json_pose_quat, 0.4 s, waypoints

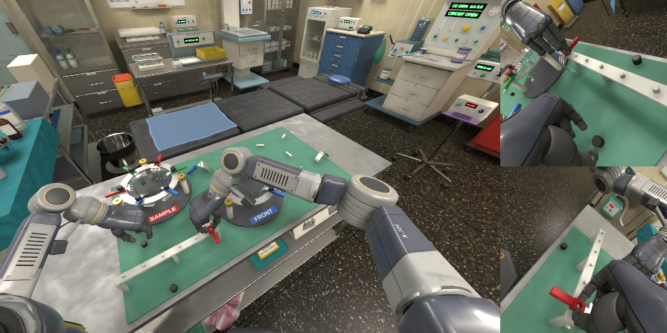R 395 143 85, 0 0 -100, -58 82 0, 3, tips 15 33 124, 16 58 125, 7 44 69, -10 40 61, -21 40 55. L 371 360 46, 0 0 -100, -30 95 0, 17, tips 15 -24 125, 15 -70 125, 6 -43 74, -10 -41 66, -22 -39 59. Base. Camera 116 7 606, 73 4 -68, 6 -100 0
{"right": {"position": [0.395, 0.143, 0.085], "rotation": [0.002, -0.303, 0.953, -0.001], "gripper": 0.003, "thumb": [0.015, 0.033, 0.124], "index": [0.016, 0.058, 0.125], "middle": [0.007, 0.044, 0.069], "ring": [-0.010, 0.040, 0.061], "little": [-0.021, 0.040, 0.055]}, "left": {"position": [0.371, 0.360, 0.046], "rotation": [0.000, 0.151, -0.989, -0.001], "gripper": 0.017, "thumb": [0.015, -0.024, 0.125], "index": [0.015, -0.070, 0.125], "middle": [0.006, -0.043, 0.074], "ring": [-0.010, -0.041, 0.066], "little": [-0.022, -0.039, 0.059]}, "base": [0.000, 0.000, 0.000]}

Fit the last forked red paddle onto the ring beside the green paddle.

{"right": {"position": [0.404, 0.141, 0.147], "rotation": [0.001, -0.255, 0.967, -0.003], "gripper": 0.000, "thumb": [0.016, 0.046, 0.119], "index": [0.018, 0.045, 0.120], "middle": [0.007, 0.044, 0.065], "ring": [-0.010, 0.041, 0.058], "little": [-0.021, 0.041, 0.053]}, "left": {"position": [0.371, 0.360, 0.047], "rotation": [0.000, 0.152, -0.988, -0.002], "gripper": 0.018, "index": [0.015, -0.069, 0.125], "little": [-0.021, -0.040, 0.060]}}
